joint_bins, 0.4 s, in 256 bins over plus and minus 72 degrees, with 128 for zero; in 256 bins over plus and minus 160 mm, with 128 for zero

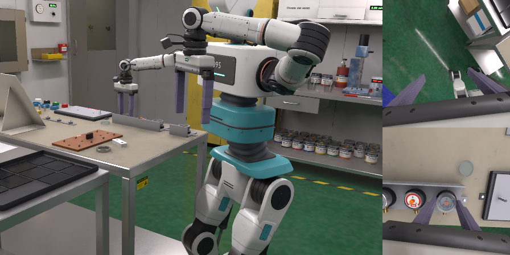R joints 98 109 -107 69 -90 81 -64, 180 -748 44, -1 -1 -100, 40 -92 0, 59. L joints 125 51 -101 113 -64 97 -119, 382 219 271, 0 0 -100, 0 -100 0, 128. Torso joints 364. Base. Camera 952 1119 512, -52 -82 -25, -85 52 5

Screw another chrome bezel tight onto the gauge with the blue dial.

129 128 128 128 127 129 208 97 128 128 128 128 128 128 128 255 126 128 128 128
